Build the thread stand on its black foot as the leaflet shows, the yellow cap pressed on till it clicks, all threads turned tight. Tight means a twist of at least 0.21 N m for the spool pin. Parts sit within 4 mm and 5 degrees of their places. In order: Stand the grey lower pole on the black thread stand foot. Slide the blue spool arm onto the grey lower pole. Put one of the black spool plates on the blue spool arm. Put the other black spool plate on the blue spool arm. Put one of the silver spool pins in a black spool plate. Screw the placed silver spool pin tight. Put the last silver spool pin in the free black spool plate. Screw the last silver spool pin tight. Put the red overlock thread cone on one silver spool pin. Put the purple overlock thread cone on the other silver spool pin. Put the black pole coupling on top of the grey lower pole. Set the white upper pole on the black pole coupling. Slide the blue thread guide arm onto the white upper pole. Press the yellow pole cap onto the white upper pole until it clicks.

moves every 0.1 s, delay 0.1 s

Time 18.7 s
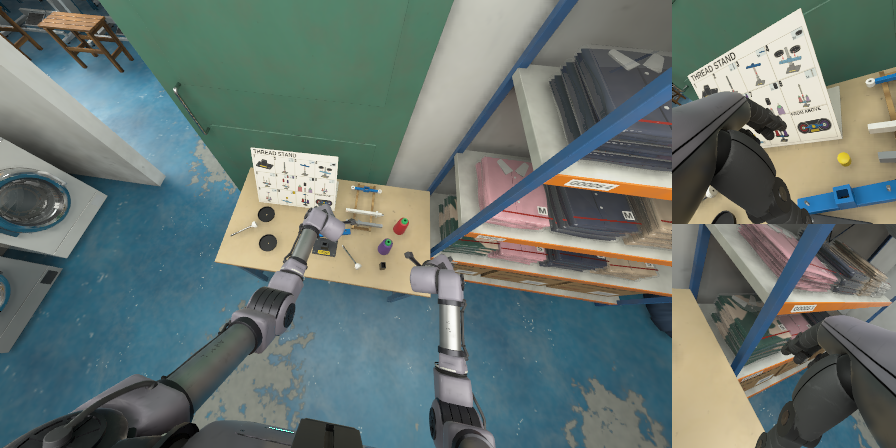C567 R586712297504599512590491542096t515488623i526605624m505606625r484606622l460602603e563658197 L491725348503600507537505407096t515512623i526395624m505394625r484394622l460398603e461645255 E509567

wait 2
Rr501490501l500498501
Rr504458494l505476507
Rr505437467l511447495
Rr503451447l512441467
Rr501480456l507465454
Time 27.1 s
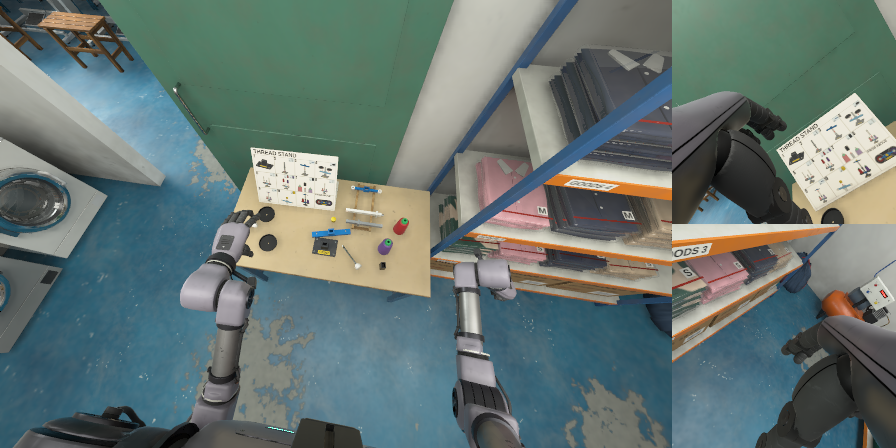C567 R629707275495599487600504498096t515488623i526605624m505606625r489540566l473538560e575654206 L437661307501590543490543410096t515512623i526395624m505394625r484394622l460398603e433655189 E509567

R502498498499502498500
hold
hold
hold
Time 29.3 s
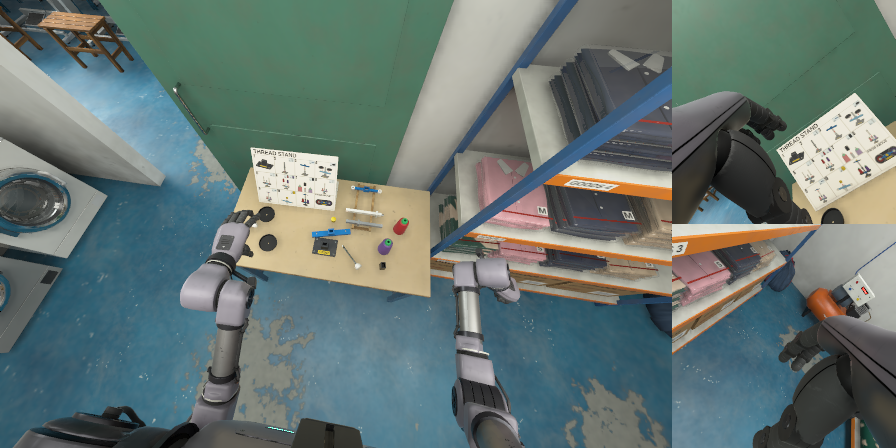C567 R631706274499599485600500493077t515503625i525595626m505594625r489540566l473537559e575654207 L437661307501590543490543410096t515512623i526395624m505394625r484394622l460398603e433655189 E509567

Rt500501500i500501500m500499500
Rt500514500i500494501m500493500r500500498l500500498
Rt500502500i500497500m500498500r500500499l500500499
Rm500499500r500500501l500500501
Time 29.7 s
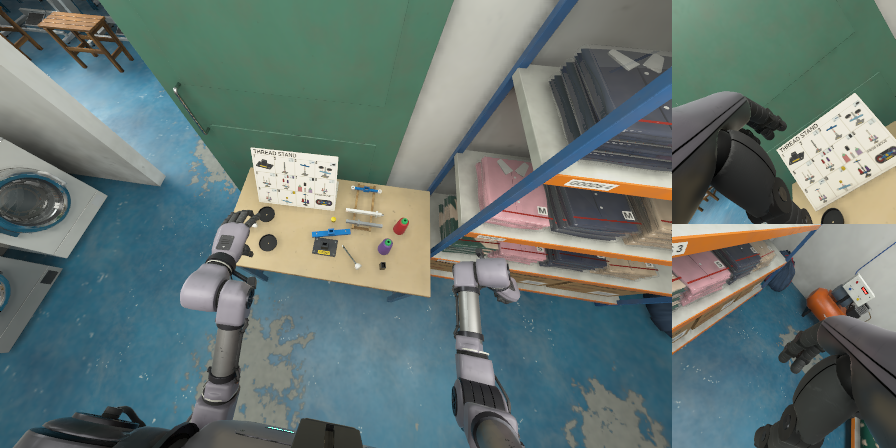C567 R631706274499599485600500493066t515509625i525592626m505589625r489540565l473537559e575654207 L437661307501590543490543410096t515512623i526395624m505394625r484394622l460398603e433655189 E509567

Rt500495500i500498499r500500501l500500501
Rt500501500i500496500m500498500
Ri500499500
Rt500511500i500496501m500494500r500500498l500500498
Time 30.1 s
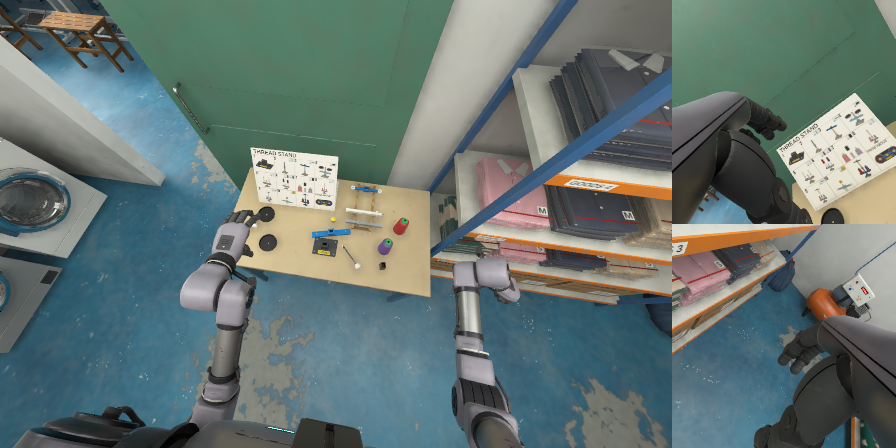C567 R631706274499599485600500493068t515506625i524589625m505588625r489540566l473537559e575654207 L437661307501590543490543410096t515512623i526395624m505394625r484394622l460398603e433655189 E509567

Rt500500499i500498500m500498500r500499500l500501500
Rt500501500i500496500m500498500r500500501l500500501
Rm500499500r500500501l500500501
Rt500503500i500496500m500496500
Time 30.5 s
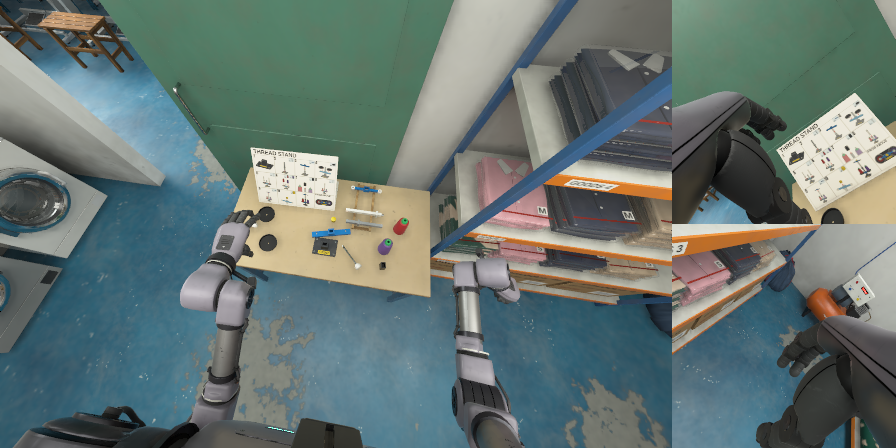C567 R631706274499599485600500493061t515509624i524585626m505585625r489540566l473538560e575654207 L437661307501590543490543410096t515512623i526395624m505394625r484394622l460398603e433655189 E509567

Rt500504500i500499500m500498500
Rt501514499i500494500m500494499r500500498l500500498
Rt500501500i500498500m500498500r500501500l500499500
Rt500499500i500500499r500500501l500500501
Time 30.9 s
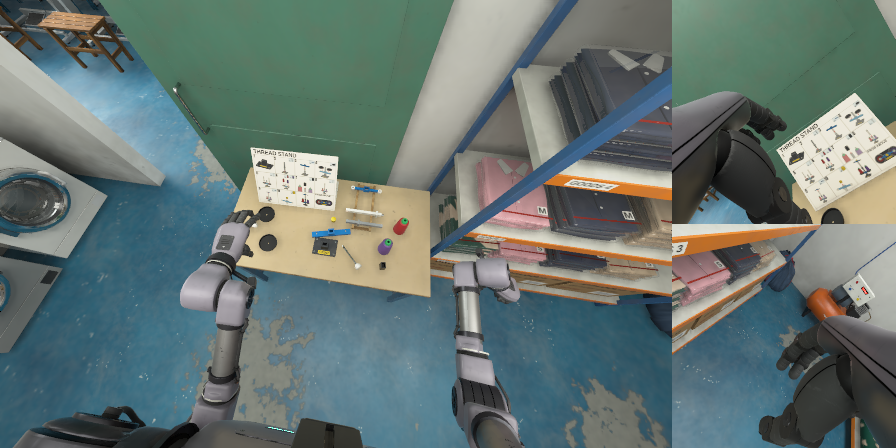C567 R631706274499599485600500493047t515518624i524581626m505580625r489540565l473538559e575654207 L437661307501590543490543410096t515512623i526395624m505394625r484394622l460398603e433655189 E509567

Rt499498500i500499499m500500501r500500501l500500501
Rt500502500i500495500m500496500
Rt500506499i500496500r500500499
Rt500499500i500500501m500499500r500500499
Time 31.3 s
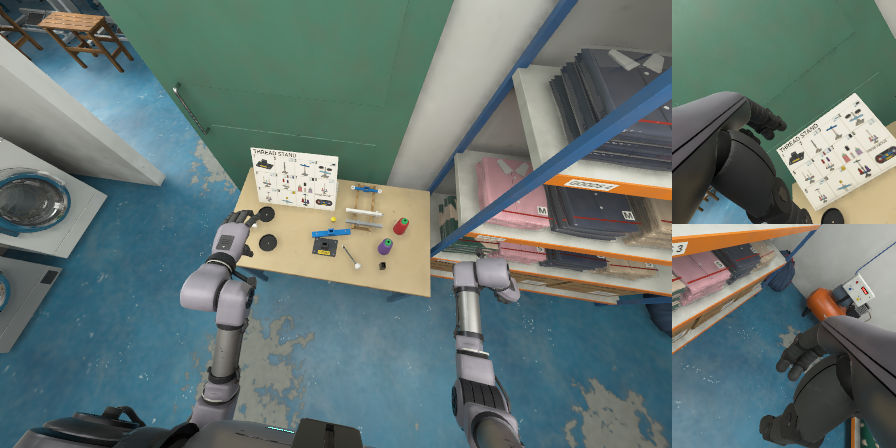C567 R631706274499599485600500493046t515517624i523578625m505578625r489540566l473537560e575654207 L437661307501590543490543410096t515512623i526395624m505394625r484394622l460398603e433655189 E509567

Rt500501500i500498500m500498500r500500501
Ri500499500m500499500r500500501
Rt501512498i500494499m500494498r500500499l500500499
Rt500501500i500498500m500498500r500500499l500501500
Rt500504500i500497500m500497500l500501500
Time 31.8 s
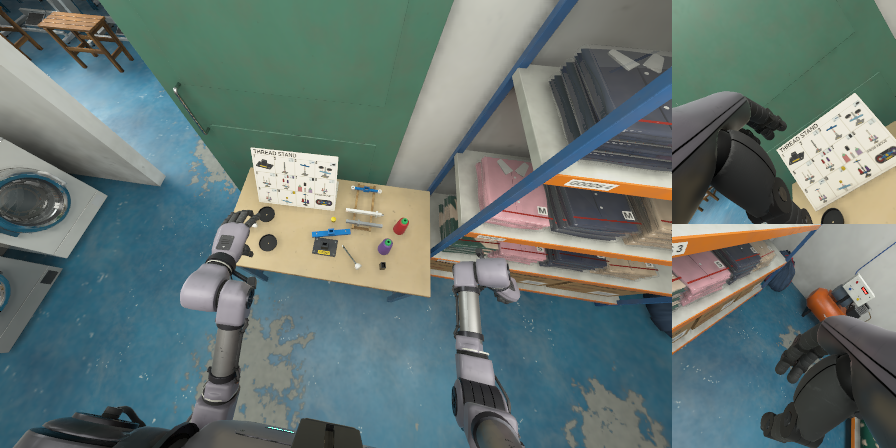C567 R631706274499599485600500493038t515521624i523575625m505574625r489540566l473537559e575654207 L437661307501590543490543410096t515512623i526395624m505394625r484394622l460398603e433655189 E509567

Rt501513498i499492499m500493499r500500498l500500498
Rt500499500i500499500m500499500r500500501l500499500
Rt500498500i500500501m500500501r500500501
Rt499493502
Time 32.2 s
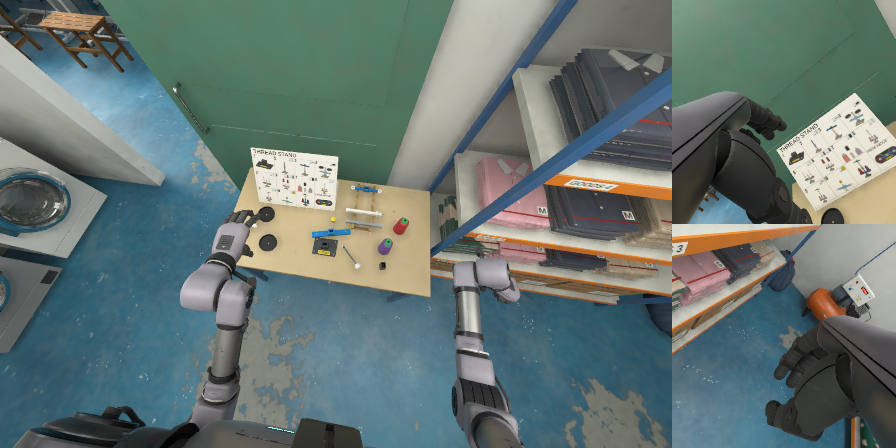C567 R631706274499599485600500493024t516530623i522569625m505569624r489540565l473538558e575654207 L437661307501590543490543410096t515512623i526395624m505394625r484394622l460398603e433655189 E509567

hold
hold
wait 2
B499502504
B497506514
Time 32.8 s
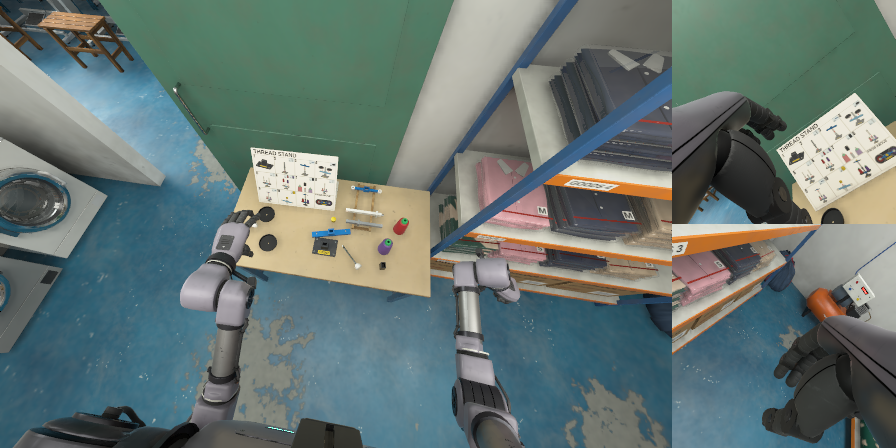C567 R631706274499599485600500493033t515523625i523571626m505570625r489540566l473537559e575654207 L437661307501590543490543410096t515512623i526395624m505394625r484394622l460398603e433655189 E509567

B494512527
B491517540
L498500500 B488521551
B486525560
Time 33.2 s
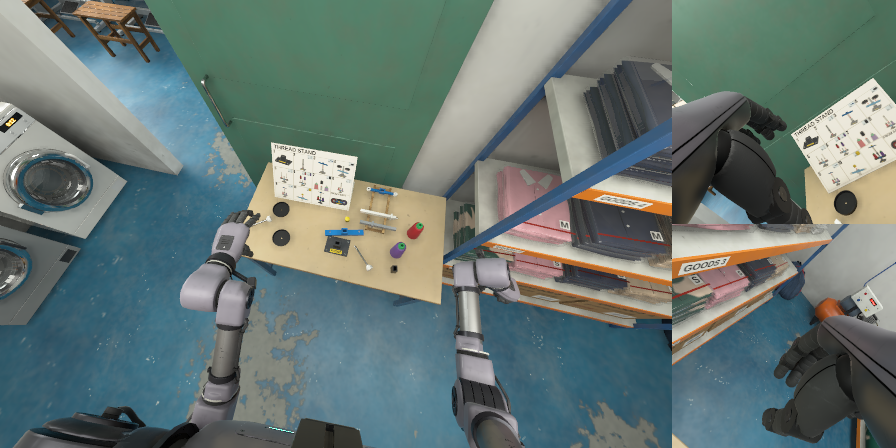C566 R631706274499599485600500493033t515523625i523571626m505570625r489540566l473537559e577654205 L437661307501590543490543410096t515512623i526395624m505394625r484394622l460398603e434655191 E509567

B484528567
B483530571
B482531575
B483530574
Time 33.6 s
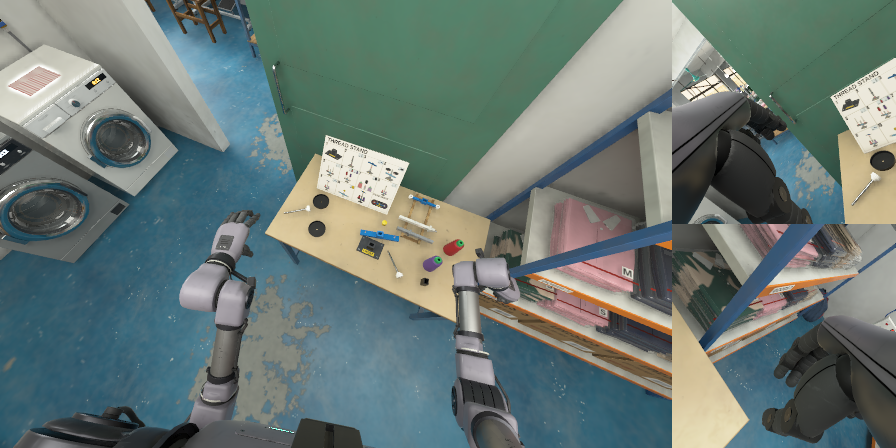C567 R631706274499599485600500493033t515523625i523571626m505570625r489540566l473537559e577654205 L437661307501590543490543410096t515512623i526395624m505394625r484394622l460398603e434655191 E509567

B483530572
B484528567
B486526561
B488522552
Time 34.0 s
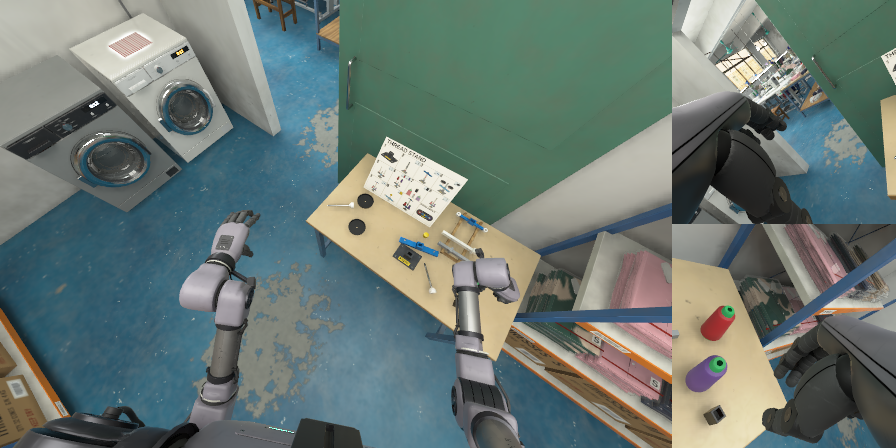C567 R630706274499599485600500493033t515523625i523571626m505570625r489540566l473537559e577654205 L437661307501590543490543410096t515512623i526395624m505394625r484394622l460398603e433655191 E509567

B490517542
B493512530
B496508519
hold
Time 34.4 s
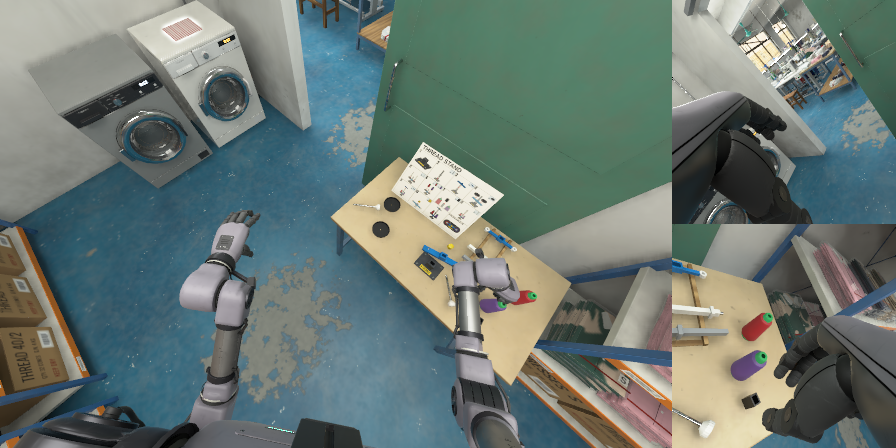C567 R631706274499599485600500493033t515523625i523571626m505570625r489540566l473537559e576654206 L437661307501590543490543410096t515512623i526395624m505394625r484394622l460398603e432655190 E509567

hold
hold
R499500500
hold
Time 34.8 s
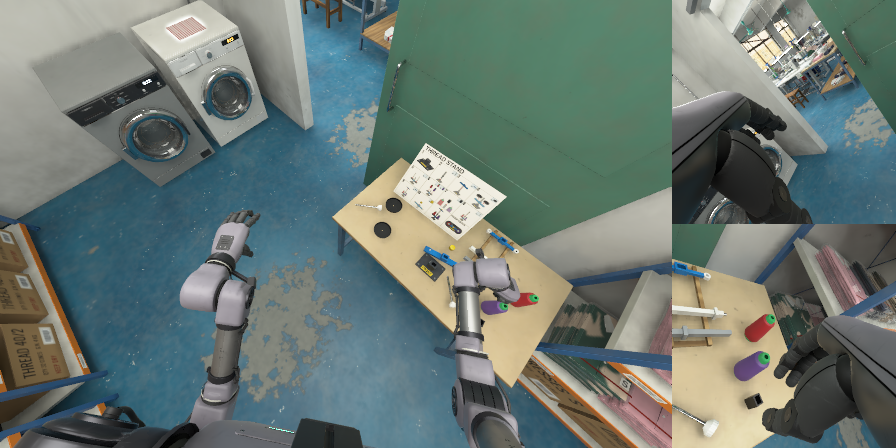C567 R631706274499599485600500493033t515523625i523571626m505570625r489540566l473537559e575654207 L437661307501590543490543410096t515512623i526395624m505394625r484394622l460398603e432655189 E509567

hold
hold
R500502500 L500502500
R500506500e500506500 L500506500e500506500
R500511500e500512500 L500511500e500513500
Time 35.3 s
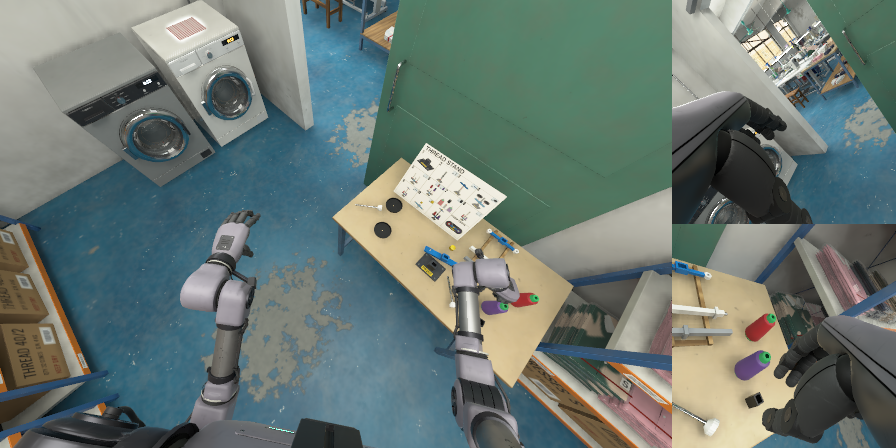C567 R631706274499599485600500493033t515523625i523571626m505570625r489540566l473537559e575654207 L437661307501590543490543410096t515512623i526395624m505394625r484394622l460398603e432655189 E509567

R500516500e500518500 L500516500e500518501
R500520500e500520500 L500520500e500520500
R500525500e499521501 L500525500e500521498
R500525500e499520501 L500525500e500519498
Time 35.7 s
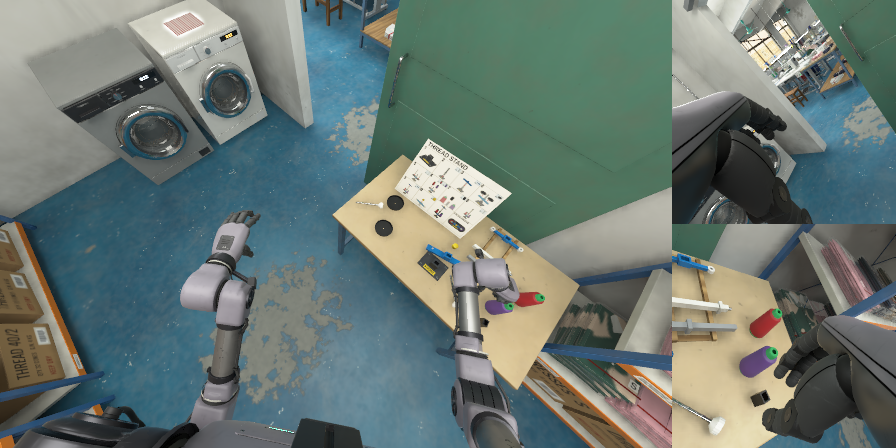C567 R631706274499599485600500493033t515523625i523571626m505570625r489540566l473537559e575653207 L437661307501590543490543410096t515512623i526395624m505394625r484394622l460398603e432654189 E509567

R500523500e499520500 L500523500e500519499
R500520500e500520500 L500521500e500520499
R500518500e500520500 L500519500e500520500
R500519500e500520500 L500520500e500520500
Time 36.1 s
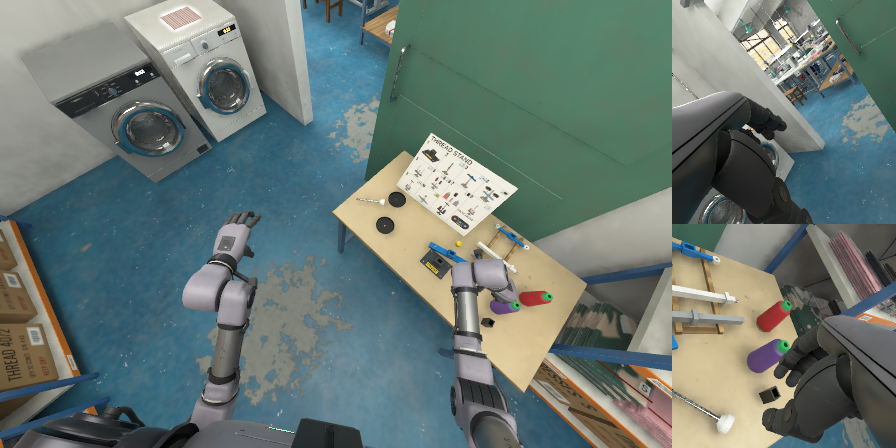C567 R630708274499599485600500493033t515523625i523571626m505570625r489540566l473537559e575653207 L437663307501590543490543410096t515512623i526395624m505394625r484394622l460398603e432654188 E509567

R500519500e500520500 L500518500e500520500
R500520500e500520500 L500519500e500520500
R500521500e500520500 L500521500e500520500
R500520500e500520500 L500520500e500520500
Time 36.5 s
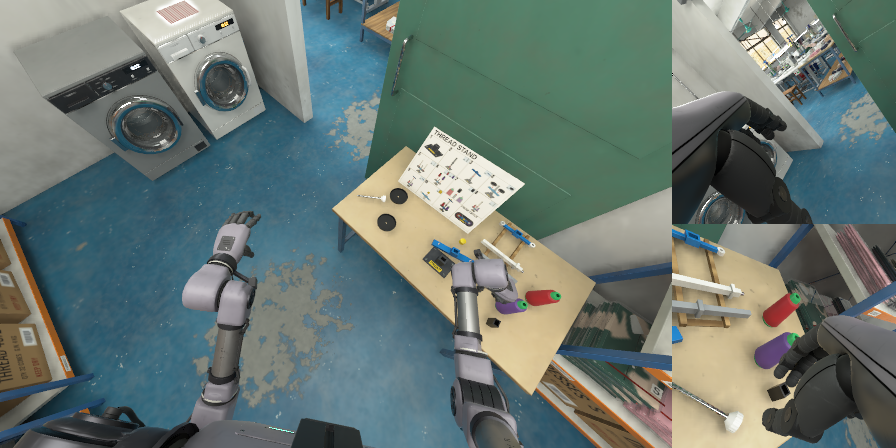C567 R631708274499599485600500493033t515523625i523571626m505570625r489540566l473537559e575653207 L437662307501590543490543410096t515512623i526395624m505394625r484394622l460398603e432654188 E509567

R500519500e500520500 L500519500e500520500
R500520500e500520500 L500520500e500520500
R500520500e500520500 L500520500e500520500
R500519500e500520500 L500519500e500520500
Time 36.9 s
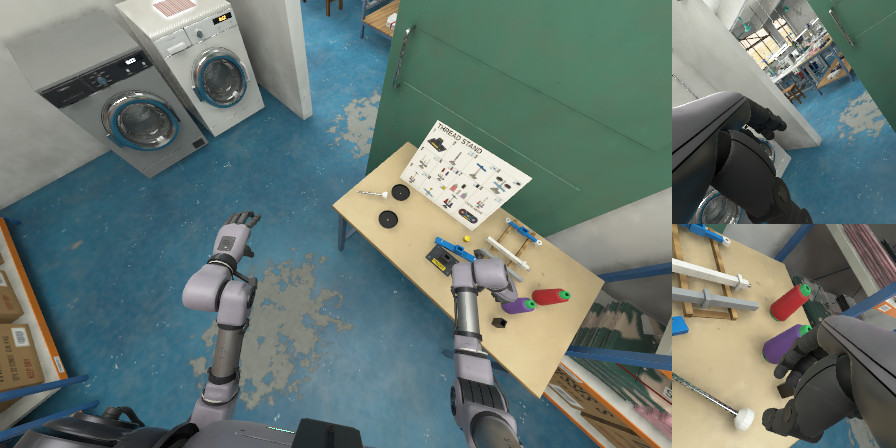C567 R630708274499599485600500493033t515523625i523571626m505570625r489540566l473537559e575653207 L437663307501590543490543410096t515512623i526395624m505394625r484394622l460398603e432654188 E509567

R500519500e500520500 L500519500e500520500
R500519500e500520500 L500519500e500520500
R500520500e500520500 L500520500e500521500
R500519500e500521500 L500520500e500521500
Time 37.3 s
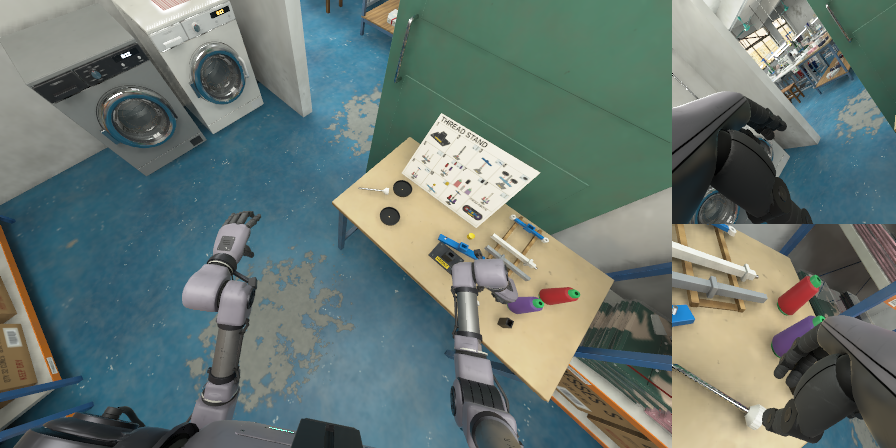C567 R630708274499599485600500493033t515523625i523571626m505570625r489540566l473537559e575653207 L437662307501590543490543410096t515512623i526395624m505394625r484394622l460398603e432654188 E509567

R500516500e501520499 L500517500e500521501
R500512500e502518499 L500512500e500519502
R500507500e501510500 L500506500e500510502
hold
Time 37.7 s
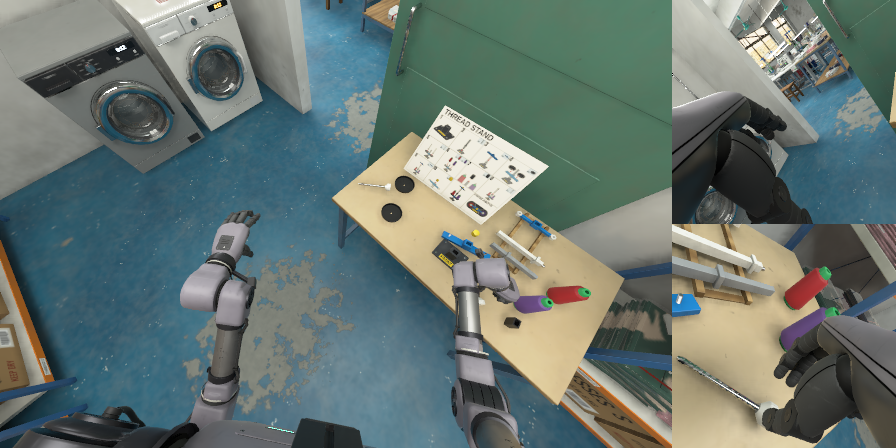C567 R630706274499599485600500493033t515523625i523571626m505570625r489540566l473537559e575654207 L437661307501590543490543410096t515512623i526395624m505394625r484394622l460398603e432654189 E509567

hold
hold
hold
R501508500
R502515500 L500500500
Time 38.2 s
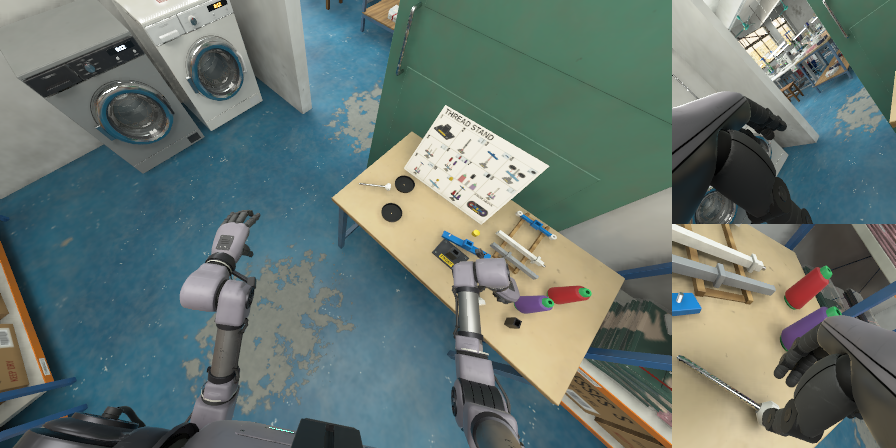C567 R630706274499599485600500493033t515523625i523571626m505570625r489540566l473537559e575654207 L437661307501590543490543410096t515512623i526395624m505394625r484394622l460398603e432655189 E509567

R502516500500499500500
R502513500
R502508500
hold
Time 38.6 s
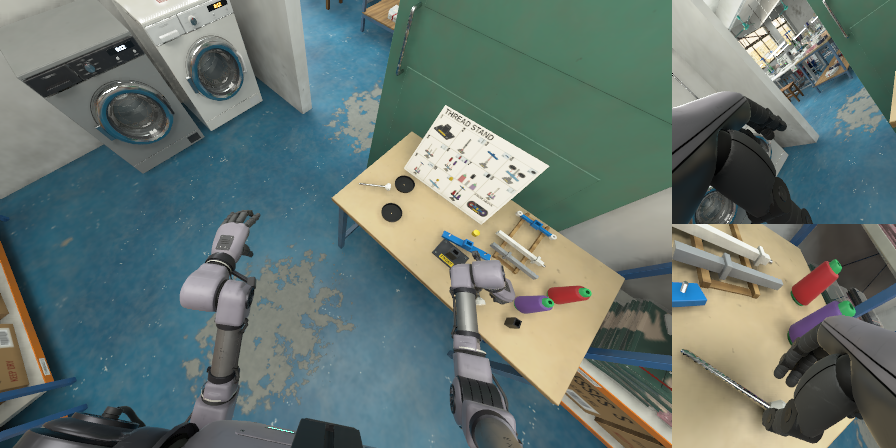C567 R631712274499599485600500493033t515523625i523571626m505570625r489540566l473537559e574654208 L437661307501590543490543410096t515512623i526395624m505394625r484394622l460398603e432655189 E509567

hold
R500500500
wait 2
R500509500
R501517500501499500500t500503500i500497500m500498500
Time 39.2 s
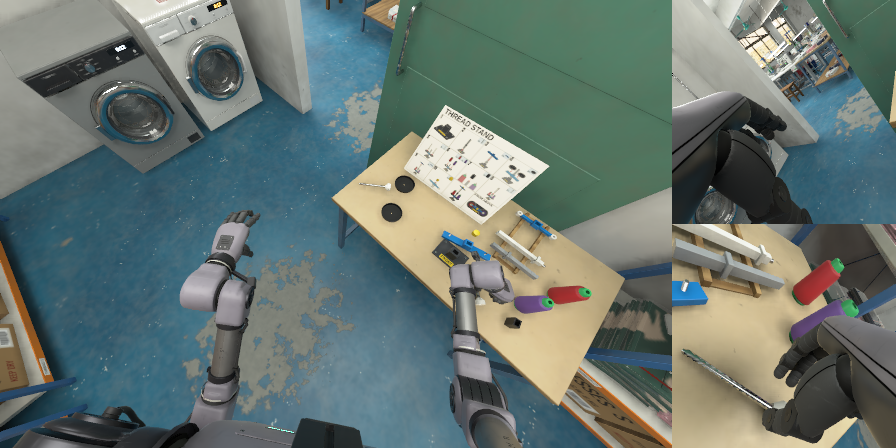C567 R632713274499599485600500493033t515523625i523571626m505570625r489540566l473537559e574654208 L437661307501590543490543410096t515512623i526395624m505394625r484394622l460398603e432655189 E509567

R500518500
R500515499t500504500i500497500
R500514500t500503499i500497499
R500512500t500507498i500495499m500497499r500500499l500501499
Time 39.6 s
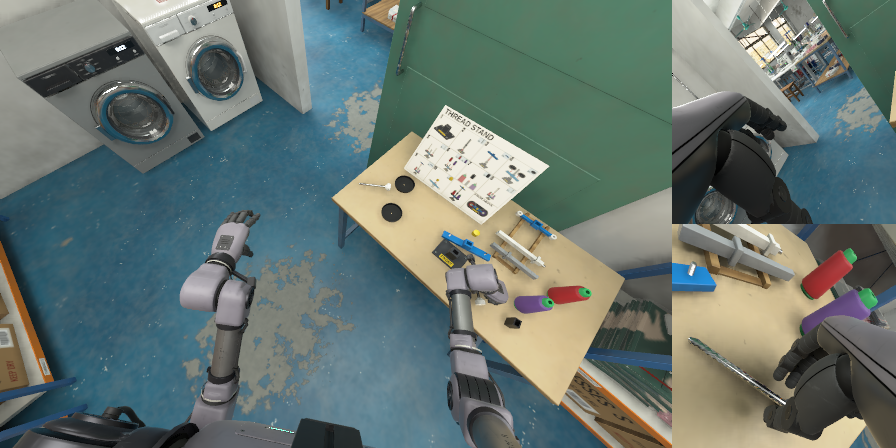C567 R632721274499599485600500494026t515526625i522568626m505569625r489540566l473537559e573654209 L437661307501590543490543410096t515512623i526395624m505394625r484394622l460398603e432655189 E509567

R500507500t500501500i500499500m500497500r500500501l500501500
Rm500498500
Rl500500501
Rt500501500i500498500m500498500
Rt500505500i499494500m500495500r500500499
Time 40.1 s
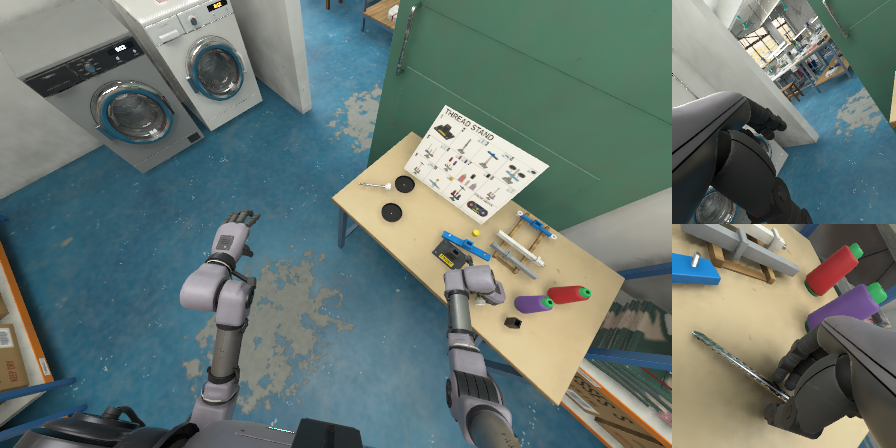C567 R632723274499599486600500494022t515528625i522566626m505566625r489540567l473538559e573654210 L437661307501590543490543410096t515512623i526395624m505394625r484394622l460398603e432655189 E509567

Rt500505500m500495500
Rt500505500i499494500m500495500
Rt500505500i499494500m500495500
Rt500505500i499494500m500495500
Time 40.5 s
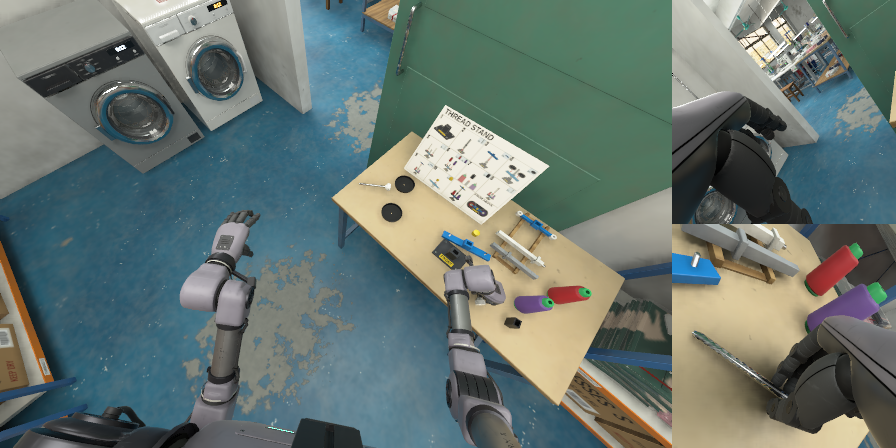C567 R632723274499599486600500494010t515534624i521559626m505560625r489540566l473538560e573654210 L437661307501590543490543410096t515512623i526395624m505394625r484394622l460398603e432655189 E509567

Rt500505500i499493500m500495500
Rt500500499i500498499m500495500
Rt500505498i500495498m500498499
Rt501513496i500494497m500497498r500500498l500500498
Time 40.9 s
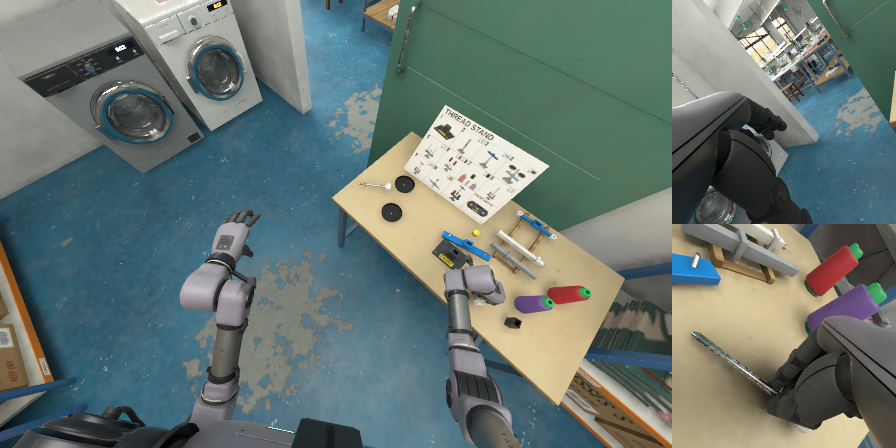C567 R632723274499599486600500494005t515534625i521554626m505555626r489540566l473538560e573654210 L437661307501590543490543410096t515512623i526395624m505394625r484394622l460398603e432655189 E509567

Rt502520494i499491497m500495497r500500497
R500500500t503520493i499490496m500493496r500500497l500500497
Rm500492496r500500497
Rt502517494i499489496r500500497l500500498
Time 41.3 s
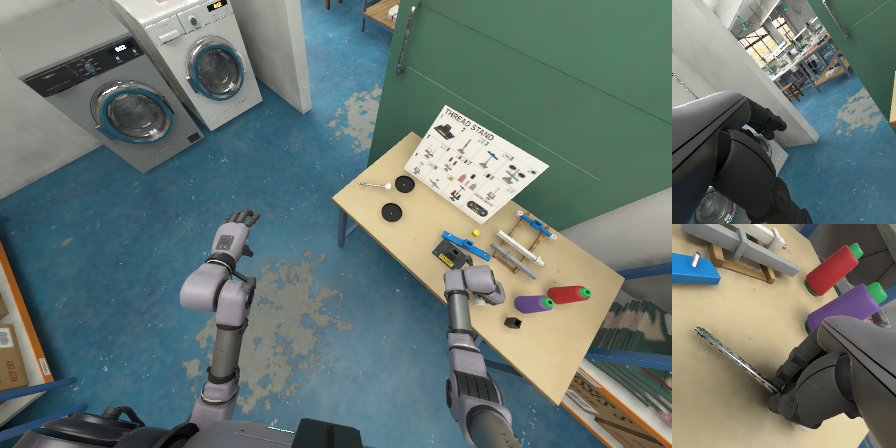C567 R632723274499599486600500494002t515538624i521554626m505555625r489540563l473538557e573654210 L437661307501590543490543410096t515512623i526395624m505394625r484394622l460398603e432655189 E509567

Rr500500497l500500498
Rr500501497l500500498
hold
R500498500r500501498l500501498
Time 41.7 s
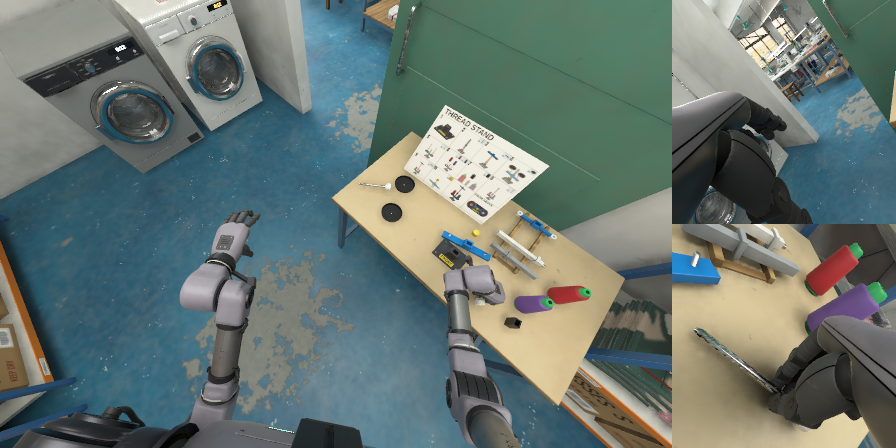C567 R632723274499599486600500494002t515537624i521554626m505555625r488541559l473538554e573654210 L437661307501590543490543410096t515512623i526395624m505394625r484394622l460398603e432655189 E509567

R500489499
R501481497r500501498l500501498
R504484489
R506493481
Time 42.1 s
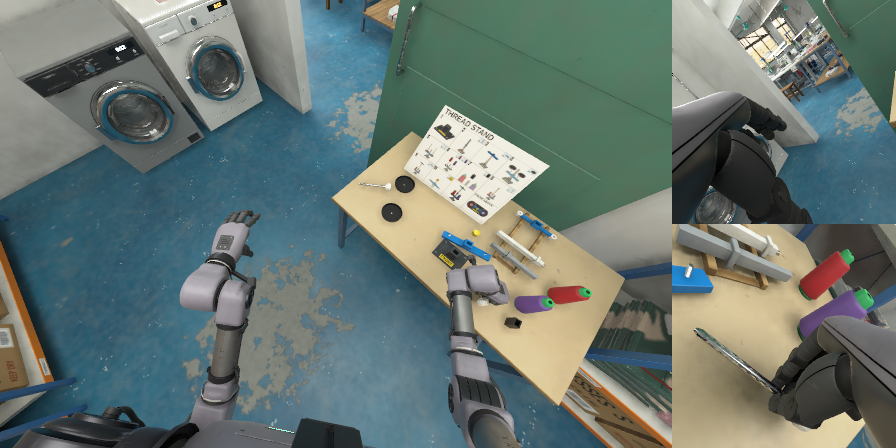C567 R632718273499599486600500494002t515537624i521554626m505555625r488542556l473539552e574655208 L437661307501590543490543410096t515512623i526395624m505394625r484394622l460398603e432655189 E509567

R507498477r500501499l500501499
R506501478
R505507483
R503513489
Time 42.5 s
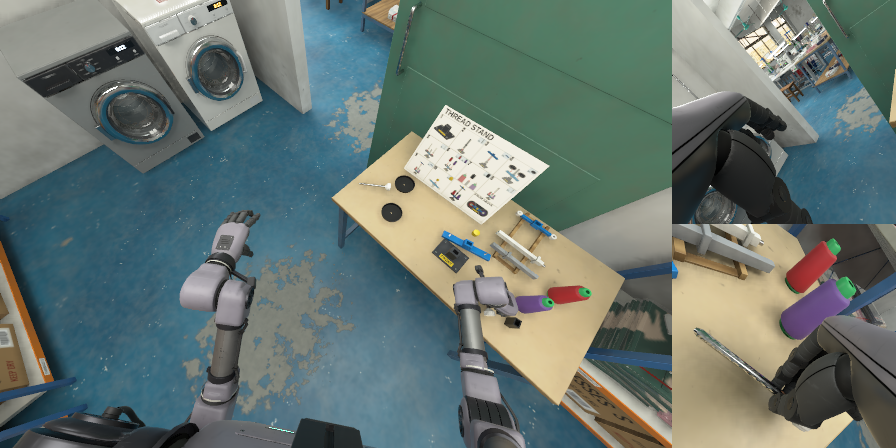C567 R635718263499599486600500494002t515537624i521554626m505555625r488543555l472540551e577654198 L437661307501590543490543410096t515512623i526395624m505394625r484394622l460398603e432655189 E509567

R502514495
R501512499
hold
R499501500
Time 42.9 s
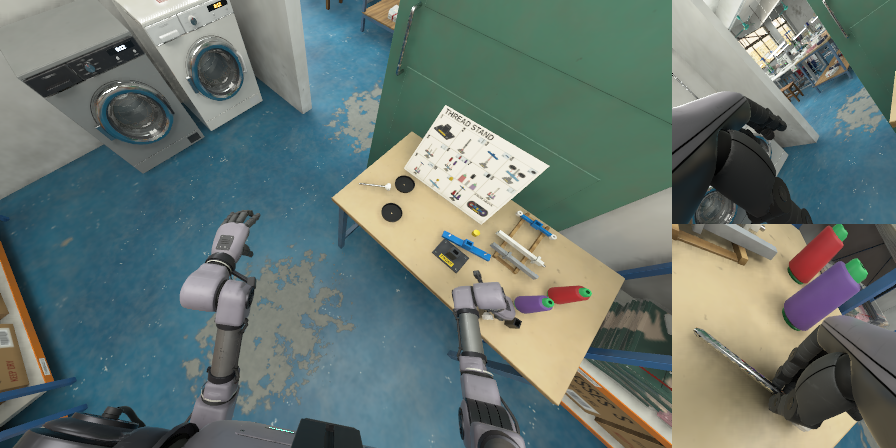C567 R636723261499599486600500494002t515537624i521554626m505555625r488543555l472540551e577654197 L437661307501590543490543410096t515512623i526395624m505394625r484394622l460398603e432655189 E509567

hold
hold
Rt502513495i499492497m500494497
Rt501505499i500497499m500498499
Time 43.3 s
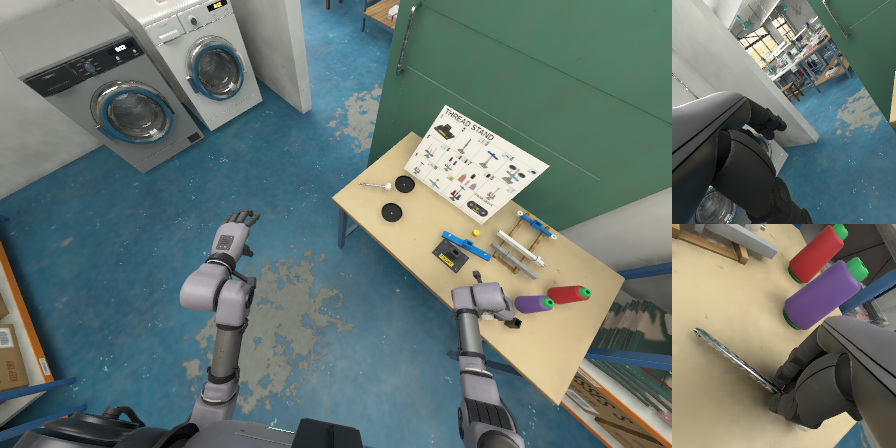C567 R635723261499599486600500494002t515537624i521554626m505555625r488543555l472540551e577654197 L437661307501590543490543410096t515512623i526395624m505394625r484394622l460398603e432655189 E509567

Rt500499500i500501500m500501500
hold
Ri500501500m500501500
Rt500500499i500501500m500501500
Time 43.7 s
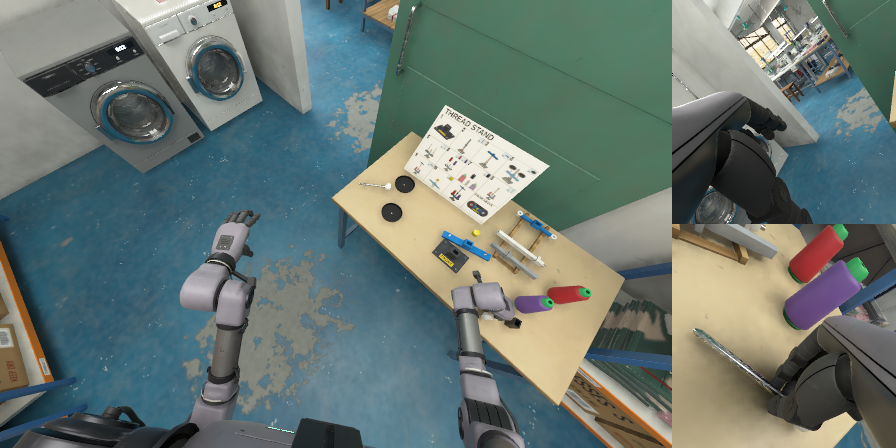C567 R635723261499599486600500494006t514535625i521556626m505556625r488543555l472540551e577654197 L437661307501590543490543410096t515512623i526395624m505394625r484394622l460398603e432655189 E509567

Rt500498500i500503500m500503500
Rt500493500i501508500m500506500r500499503l500499502
Rt500493500i501508499m500507500r500497506l501498505
Rt500496500r500498507l501498506
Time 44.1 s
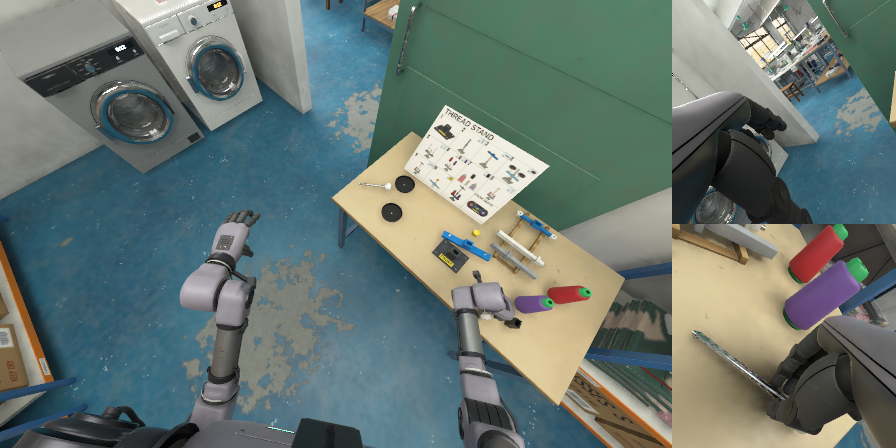C567 R635723261499599486600500494015t514531625i522561626m505561625r488542557l472539552e577654197 L437661307501590543490543410096t515512623i526395624m505394625r484394622l460398603e432655189 E509567

Rt501500500m500502500r500499506l500499505
Rr500500504l500500503
Rr500500503l500500502
Ri500499500
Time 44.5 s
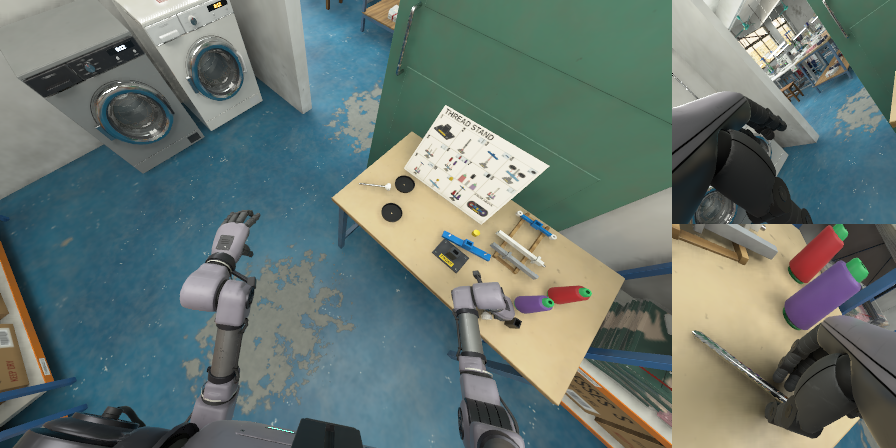C567 R635723261499599486600500494020t515529624i522565625m505564625r489540565l473538559e577654197 L437661307501590543490543410096t515512623i526395624m505394625r484394622l460398603e432655189 E509567

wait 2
R501494501t500497500i500503500m500502500
R501488501t500498500i500502500
R501484501t500495500i500505500m500504500
R500481501t500499500i500501500m500501500
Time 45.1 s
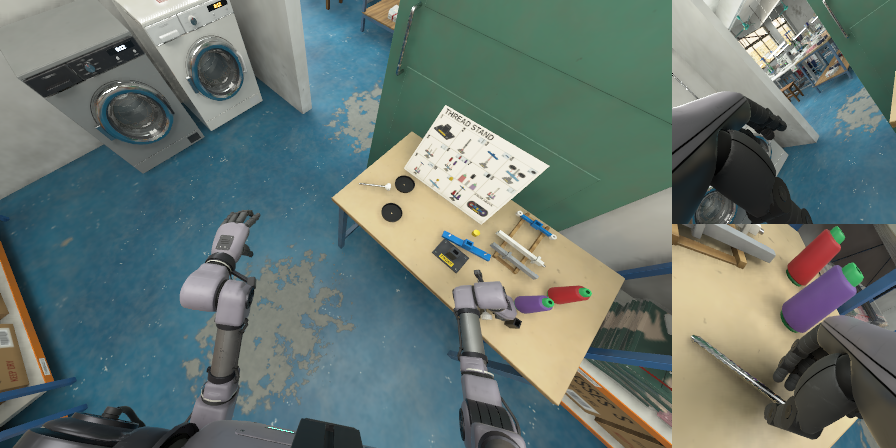C567 R636721261499599486600500494023t515528625i522566625m505566625r489540566l473538559e577654197 L437661307501590543490543410096t515512623i526395624m505394625r484394622l460398603e432655189 E509567

R500475502t500497500i500503500m500503500
R503468504501498501500t500499500i500501500m500501500
R513463512504493502500t500497500i500503500m500503500
R523463519508488503500t500499500i500501500m500501500
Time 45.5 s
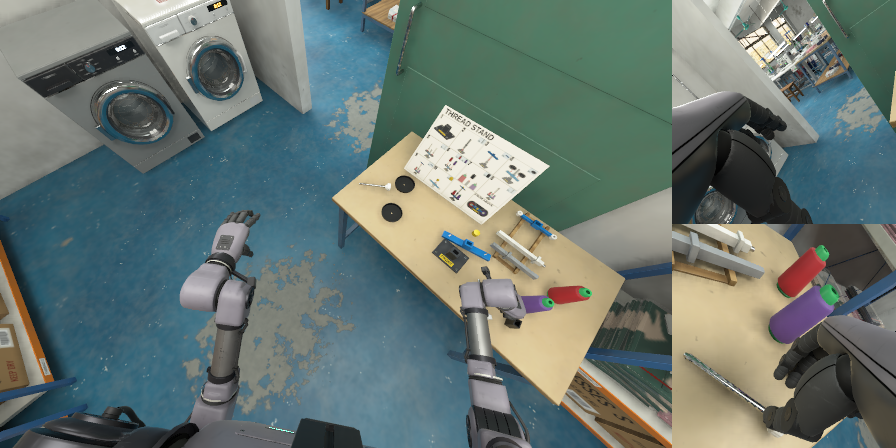C567 R636710263499599487600500496029t515525625i522569625m505569625r489540566l473538559e581653194 L437661307501590543490543410096t515512623i526395624m505394625r484394622l460398603e432655189 E509567

R529466523511485504500t500498500i500502500m500502500
R530469524511484505500i500501500
R527474522510486504500t500498500i500501500m500502500
R522478519509489503500i500501500
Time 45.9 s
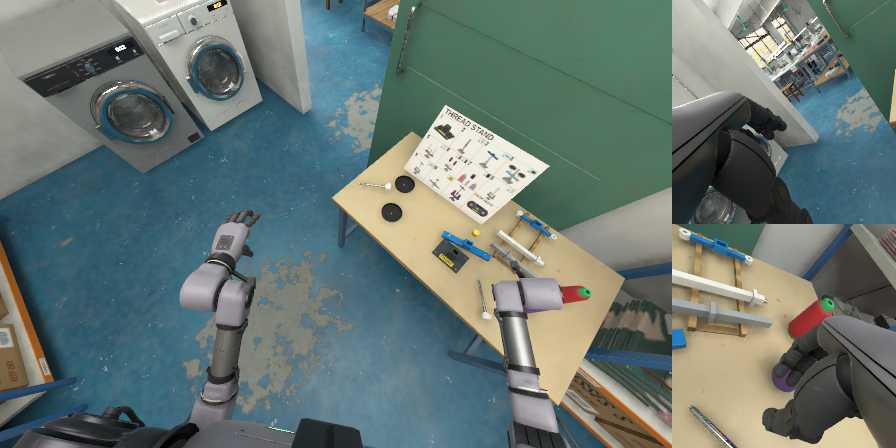C567 R647695273495600500598505517033t515523624i523571625m505571626r489540566l473538559e598644190 L437661307501590543490543410096t515512623i526395624m505394625r484394622l460398603e432655189 E509567

R522478518509488503500
R525477519510487504500t500499500i500501500m500501500
R525478519509488503500
R523479518509488503500t500499500i500501500m500501500
